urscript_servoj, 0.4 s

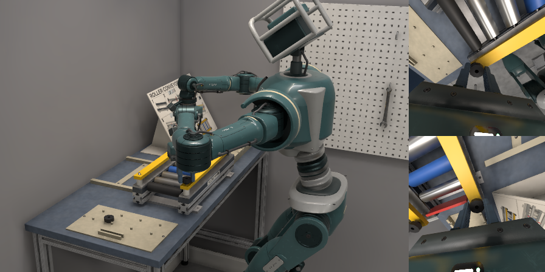R joints 79 30 -77 97 -98 99 -16, 465 -109 927, 0 0 -100, 99 -15 0, 30. L joints 87 75 -87 140 -91 91 17, 294 261 928, 0 1 -100, -75 -67 0, 30. Torso joints 365. Base. Camera -318 1537 1586, 37 -86 -34, -92 -40 1
servoj([1.3810, 0.5322, -1.3376, 1.7006, -1.7179, 1.7282, -0.2826]) # right
rq_move(185) # right
servoj([1.5131, 1.3089, -1.5262, 2.4418, -1.5888, 1.5824, 0.2911]) # left
rq_move(185) # left
set_torso([0.365])
set_base([0.000, 0.000, 0.0000])

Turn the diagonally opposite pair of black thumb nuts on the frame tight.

servoj([1.3482, 0.5251, -1.2961, 1.7011, -1.7505, 1.7544, 0.5932]) # right
rq_move(255) # right
servoj([1.4937, 1.3126, -1.5072, 2.4357, -1.5861, 1.5878, -0.5941]) # left
rq_move(254) # left
set_base([0.000, 0.000, 0.0001])
